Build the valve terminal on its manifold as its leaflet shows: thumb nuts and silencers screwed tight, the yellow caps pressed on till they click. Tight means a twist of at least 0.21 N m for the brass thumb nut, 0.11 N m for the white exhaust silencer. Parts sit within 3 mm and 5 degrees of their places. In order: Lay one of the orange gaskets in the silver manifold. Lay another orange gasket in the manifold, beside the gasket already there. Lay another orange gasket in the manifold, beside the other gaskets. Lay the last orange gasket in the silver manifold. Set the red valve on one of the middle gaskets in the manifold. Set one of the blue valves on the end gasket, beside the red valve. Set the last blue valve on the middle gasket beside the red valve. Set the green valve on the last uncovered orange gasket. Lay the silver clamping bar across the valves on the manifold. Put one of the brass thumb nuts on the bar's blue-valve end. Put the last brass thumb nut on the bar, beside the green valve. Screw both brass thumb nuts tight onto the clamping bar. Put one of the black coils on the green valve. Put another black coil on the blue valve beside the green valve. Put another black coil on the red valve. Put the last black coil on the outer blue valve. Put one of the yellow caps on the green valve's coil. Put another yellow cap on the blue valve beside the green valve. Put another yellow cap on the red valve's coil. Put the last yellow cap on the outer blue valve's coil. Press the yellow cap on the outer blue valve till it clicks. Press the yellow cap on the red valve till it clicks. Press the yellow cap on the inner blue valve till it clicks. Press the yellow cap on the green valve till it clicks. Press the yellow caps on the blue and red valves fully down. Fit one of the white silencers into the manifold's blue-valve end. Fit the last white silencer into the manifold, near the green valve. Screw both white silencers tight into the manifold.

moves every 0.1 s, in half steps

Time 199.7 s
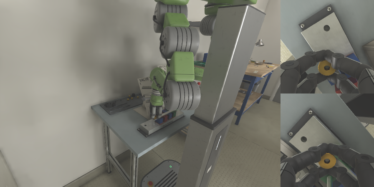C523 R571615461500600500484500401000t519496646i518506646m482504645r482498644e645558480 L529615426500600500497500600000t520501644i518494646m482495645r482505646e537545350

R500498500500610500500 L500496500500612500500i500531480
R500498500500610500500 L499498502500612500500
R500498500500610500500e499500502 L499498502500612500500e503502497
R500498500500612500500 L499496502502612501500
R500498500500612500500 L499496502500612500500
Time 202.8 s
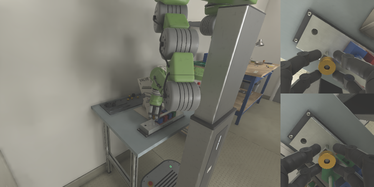C523 R571615461500600500498500400018t518483646i518517647m482517647r482483647e645557480 L529615426500600500525500597017t518516647i518483647m482483646r482517647e537546350

R500500500500392500500 L499500502500390500500
R500498500500392500500 L499500502498390499500
R500498500500392500500 L500500500500390500500
R500500500502392501500 L500500500500390500500
R500500500502394501500 L500500500500392500500
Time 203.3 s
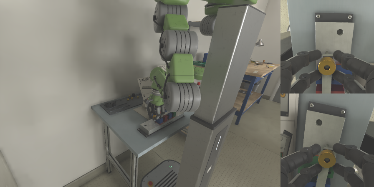C523 R571615460500600500585500447018t518483646i518517647m482517647r482483647e645556481 L529615426500600500428500570017t518516647i518483647m482483646r482517647e537547350

R500500503500394500500 L502498501500392500500
R500500503500394500500 L502500501498390499500
R500500500500394500500 L500500500498390499500
R500500500500392500500 L500500500500390500500
R499500502500392500500e500502500 L500500500500390500500e498498499
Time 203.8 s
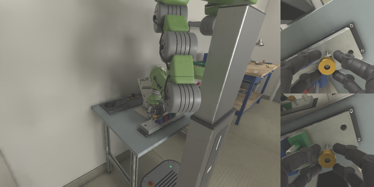C523 R571615461500600500590500544018t518483646i518517647m482517647r482483647e645554480 L529615426500600500404500473017t518516647i518483647m482483646r482517647e537547350

R499500502500392500500 L499500502500392500500
R500498500500392500500 L499500502500392500500
R500500500500418500500 L500500500500392500500
R500500500500462500500 L500500500500390500500
R500500500500490500500 L500498500500414500500
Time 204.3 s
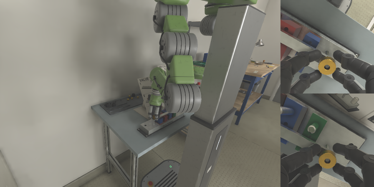C523 R571615461500600500532500595018t518483646i518517647m482517647r482483647e645553480 L529615426500600500475500403017t518516647i518483647m482483646r482517647e538547350

L500498500500460500500
hold
hold
Rt500503500i500497500m500497500r500504500 Lt500497500i500503500m500502500r500497500
Rt500505500i500495500m500495500r500506500 Lt500495500i500505500m500504500r500495500
Ri500495500 Lt500495500m500504500
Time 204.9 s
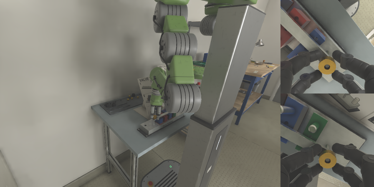C523 R571615461500600500531500595015t518484646i518515647m482515647r482484647e645553481 L529615426500600500493500400015t518515647i518484647m482484646r482516647e538547350

Rt500505500i500495500m500495500r500506500 Lt500495500i500505500m500504500r500495500
Rt500505500i500495500m500495500r500506500 Lt500495500i500505500m500504500r500495500
Rt500505500i500494500m500495500r500506500 Lt500495500i500505500m500504500r500495500
Rt500505500i500499500m500495500r500506500 Lt500500499i500505500m500504500r500495500
Ri500498499r500503499 Lt500501499i500506500m500505500r500495500
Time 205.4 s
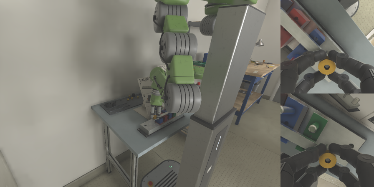C523 R571615460500600500531500595002t518492647i518510648m482509647r482492648e645553481 L529615426500600500493500400002t518509647i518491647m482490647r482508647e538547350

Rt500508496i500486493m500488494r500514493 Lt500495498i500506497m500505498r500495498
Rt500516491i500474486m500477486r500525485 Lt500486494i500516491m500515492r500484491
R499500502500508500500m500477486 L500502500500508500500t500481491i500522486m500521488r500478486
R500498500499548502500i500476488m500478488 L500500500500548500500i500522488r500479488
R500496500499588502500t499514493i500477488r500523487 L500498500500590500500t499486493
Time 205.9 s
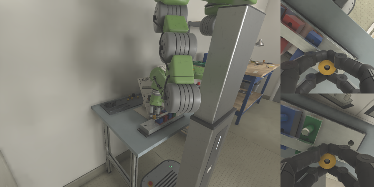C523 R571615461500600500554500584000t519495645i518506646m482506645r482495646e645553480 L529615426500600500468500405000t519505645i518494646m482494645r482505645e537547350

R500496500500606500500t499515492i500476487m500477487r500525486 L500498500500608500500t499485493i500522488m500520489r500479488
R498498499500610500500t499517491i500473484m500474485r500528484 L500498500500612500500t499483491i500525485m500523487r500476486
R498498499500610500500t499519489i500470482m500471482r500530481 L500498500500612500500t499481490i500528483m500525485r500473484
R500496500500610500500t499519488i500470481r500531480 L500498500500612500500t499480488i500530481m500527483r500472482
R500498500500610500500 L499498502500612500500i500528482
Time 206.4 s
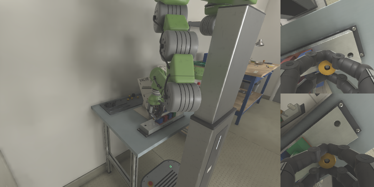C523 R571615461500600500600500506000t519495645i518506646m482504645r482498645e645555481 L529615426500600500404500472000t519501644i518495645m482494645r482505645e537547350

R499498502500612500500i500470481 L499498502500612500500r500471482
R499496502498612499500t499519489 L500498500500612500500t499483490
R499498502498610499500r500527482 L500498500500614500500
R500498500500610500500m500472482 L500498500500612500500
R500498500500610500500 L500498500500612500500
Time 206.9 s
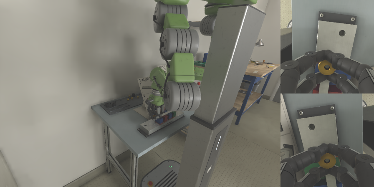C523 R571615461499600500545500411000t519495645i518506646m482505645r482499645e645557481 L529615426500600499437500578000t519501644i518494646m482494645r482505645e537546350

R500496500500610500500 L500498500500612500500
R500496500500610500500 L500498500500612500500
R500498500500610500500 L500498500500612500500
R500498500498610499500t499514492i500477487m500478487r500520488 L500498500501612498500
R500496500498612499500t499514493i500478488m500479488r500518489 L500498500501612498500t499486492i500527483m500524486r500474484
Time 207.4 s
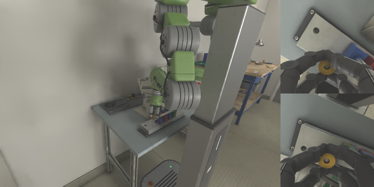C523 R571615461500600500445500416000t519495646i518505646m482507646r482500645e645559481 L529615426500600500538500592000t520500644i518493646m482495645r482505646e537545351

R502498501500612500500t499515492i500477487m500476486r500520488 L499498502502612501500t499490494i500522487m500519490r500479488
R502498501500612500500 L499498502502614501500t499488493i500526485m500521488r500476486
R502498501500610500500t499516491i500478486m500471483r500522486 L500498503500612500500t498486492i500530482m500524486r500474484
R503498503500610500500t499520488i500476484m500468480r500524484 L500498503500612500500t498484491i500533480m500524485r500471482
R502498501500604500500t499522487i500475483m500466479r500525483 L500498503500614500500
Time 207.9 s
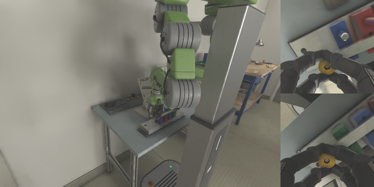C523 R571615461500600500400500496000t519493646i518501644m482510647r482501644e645560480 L529615426500600500598500521000t520498643i518492647m482498643r482506646e536543350

R500498500500566500500 L499498502500614500500i500533479r500469480
L499498502501606498500t498487492m500523485
Ri500476484 L502500501501564498500i500535478
L502500501500522500500
Li500536477r500468480e496524499
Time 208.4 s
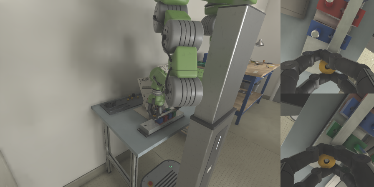C523 R571615461500600500403500524000t519492647i518499643m482510648r482502644e645560480 L529615426500600500588500452000t520496642i518489648m482500643r482507647e538542350

L502500501500502500500
Lr500467479
Ri500478485r500523484 Li500536477m500522486r500467479
Rt499517490i500487491m500474485r500514490 Lt499496496i500527484m500513492r500476485
Rt499501497i500505500m500492495r500496499 Lt499510502i500508494m500496500r500494495
Rt499491499i500518503m500506498r500482502 Lt499521505i500494498m500484504r500508499
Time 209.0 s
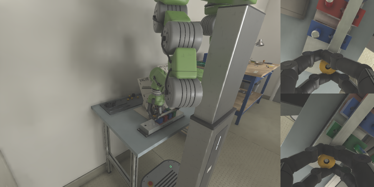C523 R571615461500600500403500523000t519491646i518499642m482511647r482501643e645560480 L529615426500600500587500451000t520498641i518489647m482499642r482510647e538543350

Rt500491500i500519504m500507499r500480504 Lt499521505i500493498m500482504r500509499
Rt500491501i500523505r500476505 Lt499523507i500494500m500482505r500508500
Rt500496501i500524506r500474506 Lt498513502m500490502
Ri500512502r500480503 Lt499503501m500497501
R501500498500502500500i500501500r500497500 Lt499498499i500499500
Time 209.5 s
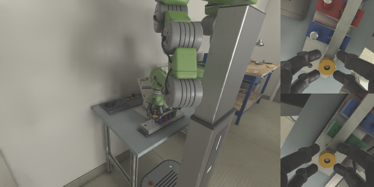C523 R571615461500600500403500524026t518481647i518523647m482518646r482474647e645560480 L529615426500600500587500451022t518521647i518483647m482481647r482518646e537543350

Ri500496499r500505500 Lm500501500
R500496503500492500500e500498500 L499496502500494500500t500498500e497510497
R500484503500454500500t500501500r500505500 L502482501500466500500t500499500e491514498
R503472500500412500500 L506470502500434500500e486510498
R503478500500394500500i500499500 L506478502500414500500
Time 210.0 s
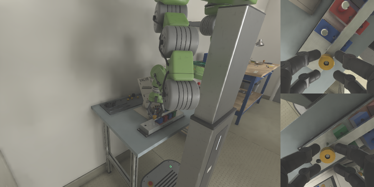C523 R571610460500600500402500480021t518482647i518519646m482518646r482481647e645559481 L530610426500600501599500484020t518518647i518482647m482482647r482518646e536544349

R504492501501390498500 L506492502498404499500
R504500501501390498500 L506500502498400499500
R503500500500390500500 L507500504500400500500
R503500500500390500500 L507500504500398500500
R504500501500390500500 L507500501498398499500
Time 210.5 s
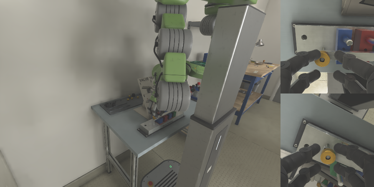C523 R572610460500600500460500409020t518482647i518518646m482518646r482481647e646557481 L531610427500600501577500564020t518518646i518482647m482482647r482518646e530546350

R503500500500390500500 L507500501498400499500
R506500500500392500500 L507500504500400500500
R503500500500390500500 L507500504500400500500
R503500500500390500500 L506500502500406500500
R504500501500390500500 L504506501500432500500
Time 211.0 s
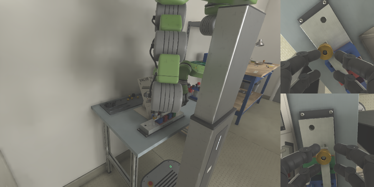C523 R574610460500600500567500426020t518482647i518518646m482518646r482481647e647554482 L534610428500600500487500599020t518518646i518482647m482482647r482518646e525547351

R504500501500390500500 L501512498498462499500
R503500500500390500500e502498504 L500510500498484499500
R503500500502390501500
R503498500502390501500e503498505
R504500501500390500500e503504503 L500500500500500500500e500500500
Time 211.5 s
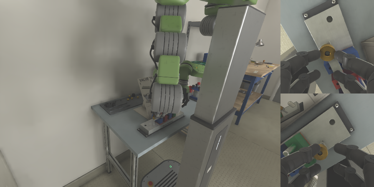C523 R574610460500600500599500512020t518482647i518518646m482518646r482481647e648553483 L534612427500600500476500597020t518518646i518482646m482482647r482518646e525548351

R504500501500390500500 Le496494499
R503500500500390500500e503498503
R503500500500390500500
R504500501500394500500e502502501 Le501500498
R503506500500414500500
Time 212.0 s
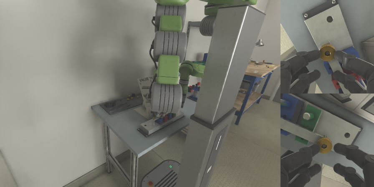C523 R575610460500600500533500595020t518482647i518518646m482518646r482481647e648553484 L534612427500600500475500597020t518518646i518482647m482482647r482518646e525548351

R500512500500440500500
R500508500500470500500
R500502500 Lt501500501
hold
R500500500500500500500
Rm500498500r500504500 Lt500499500m500503500r500498500
Rm500496500r500506500 Lm500506499r500495500
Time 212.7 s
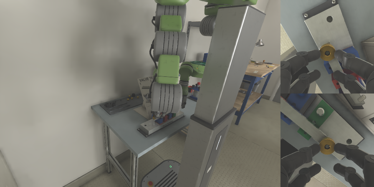C523 R576612460500600500513500599020t518482647i518518647m482518646r482482647e649553484 L534612427500600500476500597020t519518647i518482647m482482647r482518646e525548351

Lm500506500
Rm500496500r500506500 Lm500505500r500495500
Rm500496500r500506500 Lm500505500r500495500
Rm500496500r500506500 Lm500505500r500495500
Rm500495500r500506499 Lm500505500r500495500
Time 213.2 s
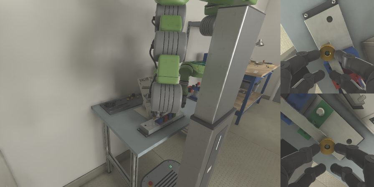C523 R576612460500600500513500599020t518482647i518518647m482512646r482491647e649553484 L534612427500600500476500597020t519518647i518482647m482490647r482511647e525548351

Rm500495500r500505499 Lm500505500r500495500
Rm500495500 Lm500505500r500495500
Rm500495500 Lt500492497i500509497m500509496r500492496
Rt500507498i500491497m500492496r500509496
Rr500509496 Li500509497r500492496
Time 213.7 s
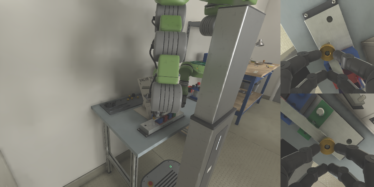C523 R576612460500600500513500599019t518483647i518518646m482507647r482494647e649553484 L534612427500600500476500597013t519514645i518484646m482495646r482507646e525548351

Ri500491497m500492496 Lt500495499i500508498m500508496r500492496
R499502502t500504499i500492498m500491496r500510496 Lt500495498i500509497m500510495r500490495
Rt500504498i500491497m500490495r500511495 L499504502t500494498i500511497m500511495r500489495
R500508500t500505498i500489497m500488495r500512495 L499508502500502500500t500493497i500512495m500512494r500488494
R498514499498508499500t500506498i500488496m500487494r500513494 L500514500500508500500t500492497i500513495m500513493r500487494
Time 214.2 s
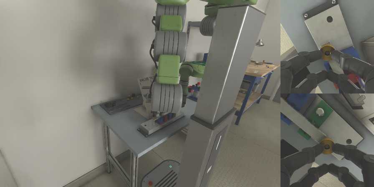C523 R576612460499600500513500599012t518488645i518515646m482507646r482496646e649553484 L534612427500600500476500597012t519513645i518485646m482495646r482506646e525548351

R498514496498536499500t500507497i500487495m500486493r500514493 L501514496500534500500t500491497i500515495m500515493r500485494
R496514492500558497500i500485495m500485493r500515492 L499514492500558500500i500516494m500516492r500484492
R500512494500542497500t501508497i500484494m500483492r500517491 L498514493500544497500t498490496i500518493m500517491r500483491
R503512497498516496500t501509496i500482493m500482491r500518490 L497514497500518497500t498490496i500519493m500518490r500482490
Rt501510496i500481493m500481490r500519490 Lt498489495i500520492m500519489r500481490
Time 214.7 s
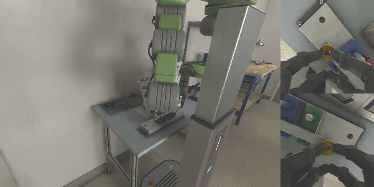C523 R575612459498600501542500591012t517488645i518516645m482507646r482496646e647554485 L534612426499600500505500600012t520512645i518484645m482495646r482506646e522547350

Rt501511495i500480492m500480489r500520489 Lt498488495i500522492m500521489r500480489
R503512497498510496500t501512495i500478491m500479488r500521488 L498514499500506497500t498487494i500523491m500522488r500479488
R500512494498546496500t501513494i500477490m500478487r500522487 L497514497500522497500t498486494i500524490m500523487r500478487
R496512489498578496500t501514494i500476490m500477487r500523486 L497514495500534497500t499485493i500525489m500524486r500477486
R498512490498560496500i500475489m500476486r500524485 L498514496498526499500i500526489m500525485r500475486
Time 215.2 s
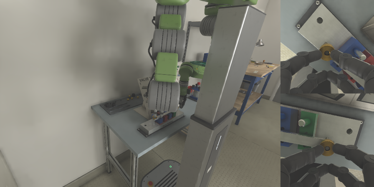C523 R574612458498600501568500574012t517488645i518516645m482506646r482496646e646555486 L534612426499600500518500598012t520512645i518484645m482495646r482505645e523546350

R501512496497524497500t501515493i500474488m500475485r500525484 Lt499484492i500527488m500526484r500475485
Rt502516492i500473487m500473484r500526483 Lt498483492i500529487m500527483r500474484
Rt502517492i500472487r500527483 L497514500500504497500t498482491i500530486m500528482r500472483
Ri500471486m500471483r500528482 Lt498481491i500531485m500529481r500471482
Rt502519491i500469485m500470482r500529481 Lt498481490i500532484m500530480r500470481
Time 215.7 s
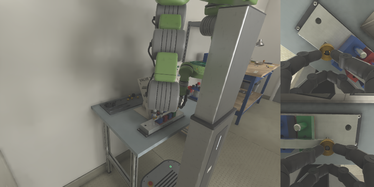C523 R574612458498600501574501567012t517488645i518516645m482506646r482497646e645555486 L534612425499600500521500598012t520512645i518484645m482495646r482505645e522546350

R501512498498506496500t502519490i500468484m500469481r500530480 Lt498480489i500533483m500531479r500470480
R498512496498524496500t502520489i500467483m500468479r500531478 Lt498479489i500534482m500532478r500469479
R497512495497540497500t502521489i500466482r500532478 Lt498478488i500535481m500533477r500468478
R498512496497530497500i500465481m500467477r500533476 Lt498477488i500536480m500534476r500467477
Rt501522488i500464480m500466476r500534475 Lt498477487i500537479m500535475r500466476
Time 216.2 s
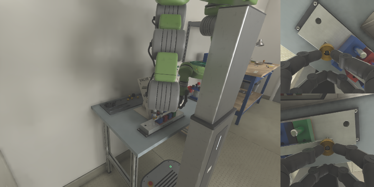C523 R573612457499600501585500552012t517488645i518516645m482506646r482497645e644556486 L534612425499600500521500598012t520511645i518484645m482496645r482505645e522546350

Rt501523487i500463479m500465475r500535474 Lt498476486i500538478m500535474r500465475
Rt502524486i500462478m500464474r500536473 Lt498475486i500539477m500536473r500464474
R500512497497506497500 Lt498474485i500540476m500537472r500463473
R498512496497522497500t502525485i500460476m500462472r500537471 Li500541475m500538471r500463472
R497512495497534497500t502526485i500459475m500461471r500538470 Lt498473484i500542474m500539470r500462471
